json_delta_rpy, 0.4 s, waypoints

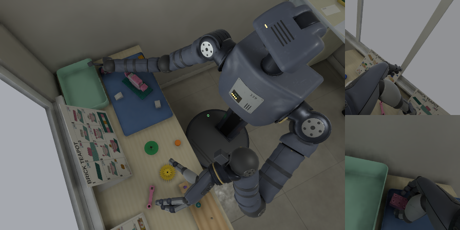R 405 -762 30, 28 -19 -94, -55 -84 0, 25, tips 15 19 125, 15 74 126, 6 43 75, -10 40 66, -22 39 59. L 552 50 542, 46 -75 -48, -84 -54 4, 96, tips 15 12 123, 21 -106 124, 4 -106 125, -13 -107 122, -28 -104 102. Base. Camera 558 85 1160, -23 -27 -93, -76 65 0

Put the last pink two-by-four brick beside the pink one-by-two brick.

{"right": {"position": {"x": -0.5, "y": 0.5, "z": -4.1}, "rotation": {"roll": -0.1, "pitch": -0.1, "yaw": 0.0}, "grip": 0.01, "thumb": {"thumb_x": 0.0, "thumb_y": 11.0, "thumb_z": -1.7}, "index": {"index_x": 0.1, "index_y": -12.0, "index_z": -1.5}, "middle": {"middle_x": 0.0, "middle_y": 0.8, "middle_z": -0.3}, "ring": {"ring_x": 0.0, "ring_y": 0.0, "ring_z": -1.0}, "little": {"little_x": 0.2, "little_y": 0.0, "little_z": -0.3}}, "left": {"position": {"x": -0.3, "y": 0.3, "z": 0.0}}}
